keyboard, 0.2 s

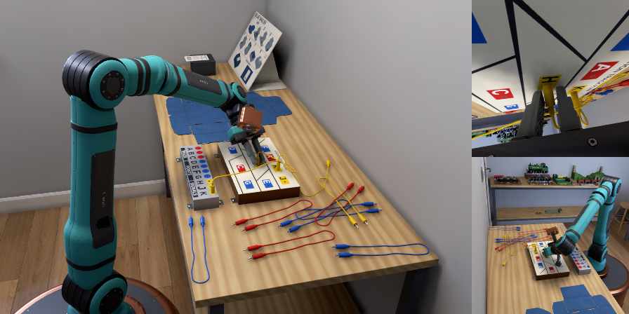R 76 745 1252, 39 67 -63, 85 0 52, 18. Camera 1604, 0 51 86, 100 -1 0

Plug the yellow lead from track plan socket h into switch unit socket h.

> a3 r6 w4 z8
